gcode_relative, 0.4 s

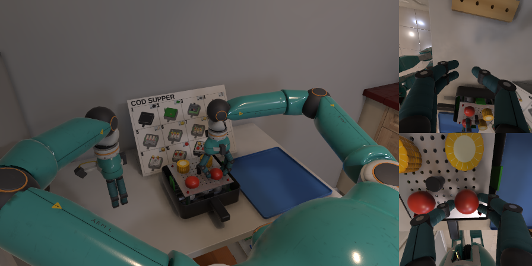R 498 -100 101, 0 1 -100, -15 -99 0, 39, tips 0 -27 145, 12 29 146, -12 29 146. L 501 238 164, 0 -1 -100, 100 -8 0, 24, tips 0 20 145, 12 -20 147, -12 -20 146. Base. Camera -96 362 712, 71 -47 -52, -55 -83 0

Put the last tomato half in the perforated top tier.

T1 G91 G1 X-0.1 Y0.1 Z-4.3 A-0.3 B0.7 C0.0 S24.4
T2 G91 G1 X0.0 Y0.0 Z0.0 A0.0 B0.0 C0.0 S23.6
